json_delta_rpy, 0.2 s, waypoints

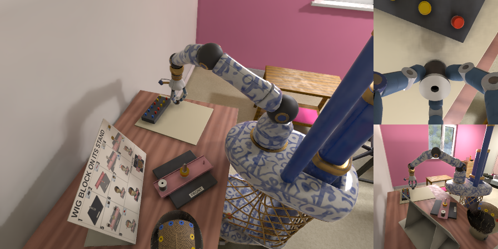R 615 -84 59, 1 0 -100, 4 -100 0, 28, tips 0 -22 145, 19 11 145, -19 11 146. Base. Camera 51 697 823, 37 -59 -71, -84 -55 2

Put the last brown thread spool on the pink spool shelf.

{"arm": {"position": {"x": -38.3, "y": 31.5, "z": 9.7}, "rotation": {"roll": 0.0, "pitch": 0.1, "yaw": 0.9}, "grip": 0.09, "thumb": {"thumb_x": 0.0, "thumb_y": 10.0, "thumb_z": -4.1}, "index": {"index_x": -13.2, "index_y": -8.1, "index_z": -6.2}, "middle": {"middle_x": 13.6, "middle_y": -8.3, "middle_z": -6.8}}, "base": {"forward": -0.1, "left": 0.1, "turn_left": 0.0}}
